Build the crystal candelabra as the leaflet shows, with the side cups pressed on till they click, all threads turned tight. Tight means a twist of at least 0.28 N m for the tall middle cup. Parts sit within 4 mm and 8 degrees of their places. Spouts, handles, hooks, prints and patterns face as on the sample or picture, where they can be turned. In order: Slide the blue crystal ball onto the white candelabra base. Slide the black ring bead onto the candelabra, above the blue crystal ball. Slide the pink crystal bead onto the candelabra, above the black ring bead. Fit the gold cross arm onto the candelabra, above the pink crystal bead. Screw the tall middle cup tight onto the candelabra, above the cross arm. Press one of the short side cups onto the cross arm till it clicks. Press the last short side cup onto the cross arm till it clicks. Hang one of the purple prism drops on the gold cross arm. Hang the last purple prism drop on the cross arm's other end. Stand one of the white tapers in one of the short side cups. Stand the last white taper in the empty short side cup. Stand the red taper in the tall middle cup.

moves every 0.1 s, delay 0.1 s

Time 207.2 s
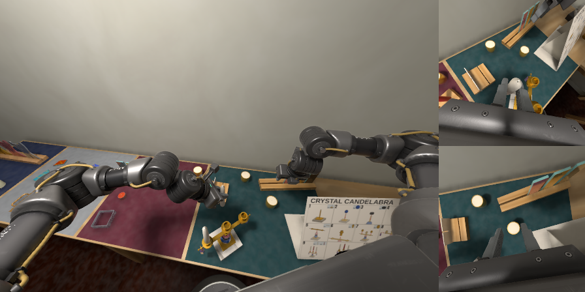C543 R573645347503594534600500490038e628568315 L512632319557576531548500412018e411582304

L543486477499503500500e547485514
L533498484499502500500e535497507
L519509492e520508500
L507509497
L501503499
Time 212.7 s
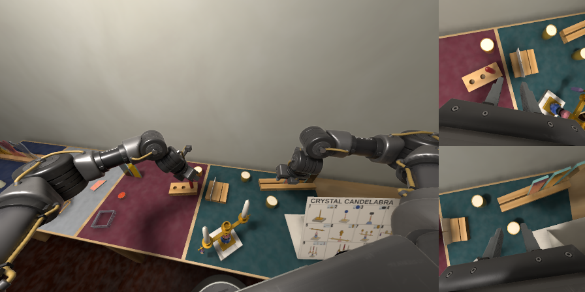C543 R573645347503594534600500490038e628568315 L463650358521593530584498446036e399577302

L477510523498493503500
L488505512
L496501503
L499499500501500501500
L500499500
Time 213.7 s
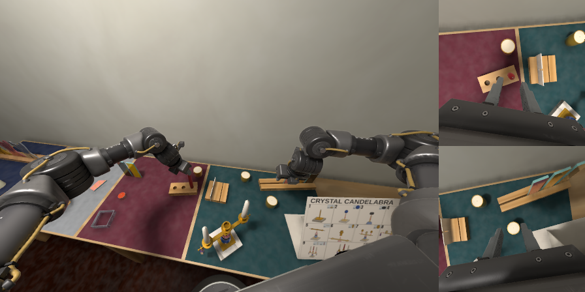C543 R573645347503594534600500490038e628568315 L457655364516594530588500452036e402577303

L504536505
L503537506
L502533505
L502527504
L502522503
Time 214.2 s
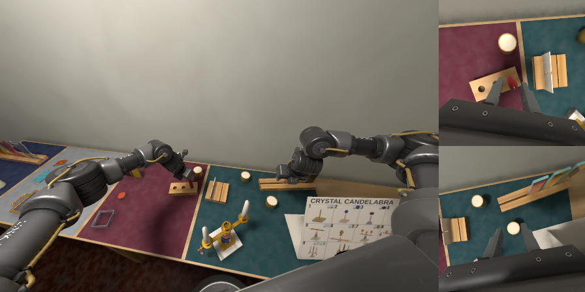C543 R573645347503594534600500490038e628568314 L458671367516594530588500452036e409587302

L502517502
L501509501
hold
hold
hold
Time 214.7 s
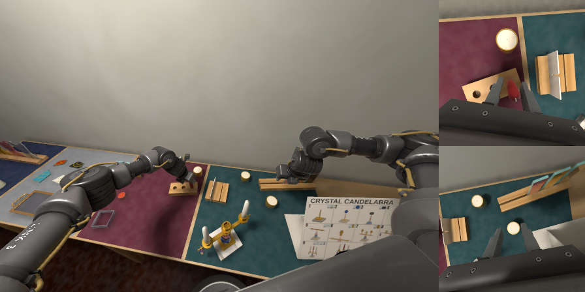C543 R573645347503594534600500490038e628568315 L459678368516594530588500452036e412589302

L499500500500500500493
hold
L500500500
L501500500500500500493
L500500500500500500493
L500500499500500500493
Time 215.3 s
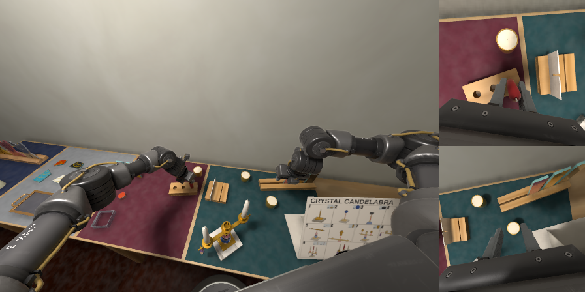C543 R573645347503594534600500490038e628568315 L459678368516594530588500452022e412590302

L499499499500500500493
L500499500500500500493
hold
L500500500500500500493
L500500500500500500504
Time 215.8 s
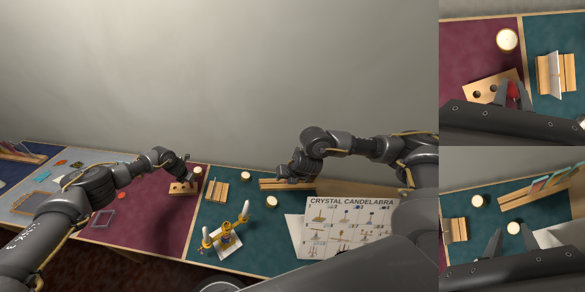C543 R573645347503594534600500490038e628568315 L459677368516594530588500452018e412589302

hold
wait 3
L499487499
L500474499
L503467496500501500500
L507468489500503500500
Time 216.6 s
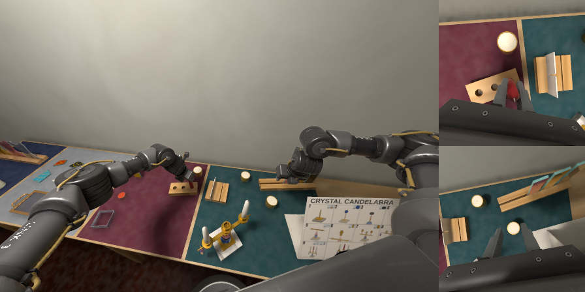C543 R573645347503594534600500490038e628568315 L460669367517594530587500451018e409585303

L515469477500508499500
L524472466500512499500
L528473460500513500500
L530473458499514500500
L530472458499514500500
